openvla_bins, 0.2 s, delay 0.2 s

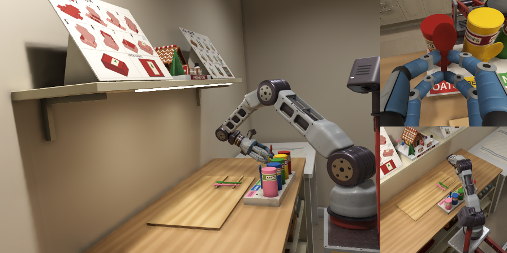R 377 150 1637, 80 49 -34, -48 21 -85, 7, tips 19 -10 147, 18 13 147, -18 5 145, -18 -6 146. Base. Camera 467, -9 -99 -11

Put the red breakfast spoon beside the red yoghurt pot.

128 128 129 129 127 127 0 128 128 128 128 128 128 128 128 128 128 128 128 128 128 128
